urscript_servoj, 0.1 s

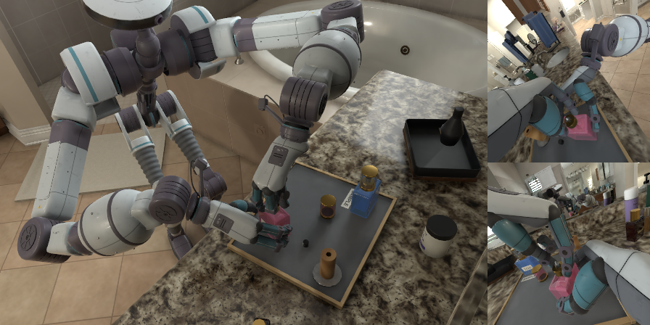R joints 89 38 -45 111 -118 57 -109, 780 25 59, -5 79 -60, 100 7 0, 67, tips 21 13 153, 30 100 154, 5 101 154. L joints 140 40 -93 97 105 -57 -6, 781 29 118, 1 -2 -100, -47 88 -2, 1, tips 1 -42 153, 42 -72 155, 9 -55 88. Torso joints 292. Camera 1270 -264 809, -65 31 -69, 52 85 -10
servoj([1.5519, 0.6556, -0.7772, 1.9322, -2.0562, 0.9891, -1.8976]) # right
rq_move(112) # right
set_thumb([0.021, 0.013, 0.153]) # right
set_index([0.030, 0.100, 0.154]) # right
set_middle([0.005, 0.101, 0.154]) # right
servoj([2.4437, 0.7010, -1.6263, 1.6897, 1.8408, -0.9942, -0.1058]) # left
rq_move(253) # left
set_thumb([0.001, -0.042, 0.153]) # left
set_index([0.042, -0.072, 0.155]) # left
set_middle([0.009, -0.055, 0.088]) # left
set_torso([0.292])

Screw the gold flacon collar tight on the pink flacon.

servoj([1.5520, 0.6558, -0.7771, 1.9316, -2.0552, 0.9897, -1.8974]) # right
rq_move(144) # right
set_thumb([0.022, 0.032, 0.151]) # right
set_index([0.029, 0.088, 0.153]) # right
set_middle([0.005, 0.094, 0.153]) # right
rq_move(227) # left
set_thumb([0.012, -0.033, 0.153]) # left
set_index([0.032, -0.081, 0.155]) # left
